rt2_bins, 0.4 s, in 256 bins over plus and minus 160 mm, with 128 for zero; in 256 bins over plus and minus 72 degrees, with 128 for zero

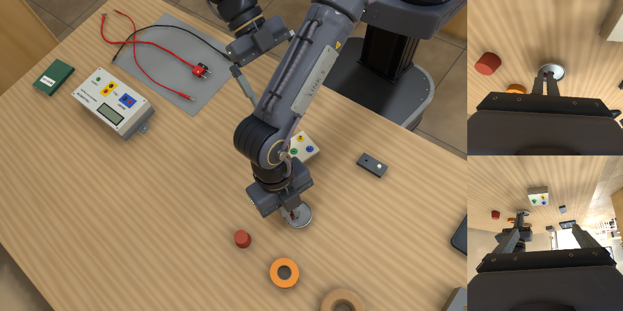R 516 136 929, 13 74 -66, -98 18 0, 110. L 666 295 805, 5 27 -96, -98 18 0, 7. Camera 800 460 1519, -18 -43 -89, -73 66 -17

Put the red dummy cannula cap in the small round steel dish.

0 125 124 135 128 128 128 0 128 128 128 128 128 128 255
